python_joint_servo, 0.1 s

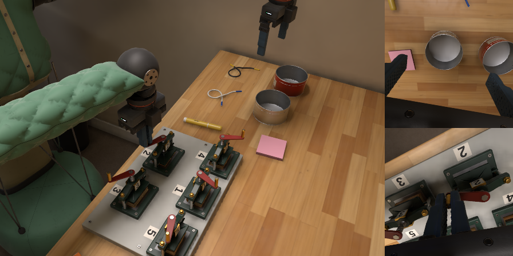R joints 92 26 -91 109 -89 89 -96, 679 50 125, 0 0 -100, 0 100 0, 7. L joints 132 -17 132 98 50 64 124, 773 479 245, 0 0 -100, 0 100 0, 110. Torso joints 575. Camera 1136 -362 744, -44 58 -69, 79 62 2
right.servo_j([1.612, 0.446, -1.588, 1.906, -1.550, 1.556, -1.681])
right.gripper.move(0.007)
left.servo_j([2.300, -0.293, 2.300, 1.703, 0.869, 1.114, 2.163])
left.gripper.move(0.110)
torso.move(0.575)

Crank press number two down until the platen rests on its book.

right.servo_j([1.612, 0.445, -1.588, 1.905, -1.546, 1.558, -1.682])
right.gripper.move(0.000)
left.servo_j([2.300, -0.293, 2.299, 1.704, 0.869, 1.114, 2.163])
